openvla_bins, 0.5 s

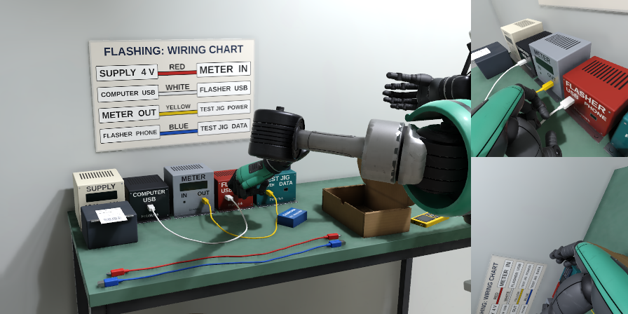R 385 -185 1339, -95 -18 25, 22 16 96, 96, tips 15 -12 123, 21 106 124, 4 106 125, -13 107 122, -28 104 102. L 32 105 1471, -5 75 66, 100 2 5, 9, tips 17 -30 106, 17 -65 108, 7 -43 72, -10 -40 62, -22 -39 56. Base. Camera 527, 0 -97 -25

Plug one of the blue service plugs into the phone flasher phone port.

128 128 128 128 128 128 255 128 128 128 128 128 128 128 128 128 128 128 128 128 128 128 187 145 73 129 219 148 25 129 129 129 128 128 128 128 128 128 128 128 131 128 128 131 128 128 128
